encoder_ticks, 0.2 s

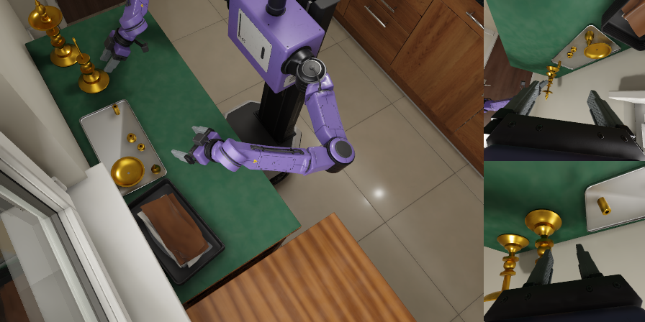R joints 126 56 50 113 45 69 -122, 596 -275 157, 63 -12 -76, 20 98 0, 45. L joints 78 73 115 105 -35 -72 -23, 534 214 259, 29 -76 -58, 93 36 0, 93. Torso joints 693. Base. Camera 752 721 1335, -28 -30 -91, -83 56 7
3481,2681,2615,3336,2561,2832,659,45,2938,2879,3357,3242,1650,1229,1790,93,693,0,0,2048

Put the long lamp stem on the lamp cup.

3430,2589,2643,3331,2536,2831,739,45,2937,2879,3356,3243,1649,1231,1789,93,694,0,0,2048
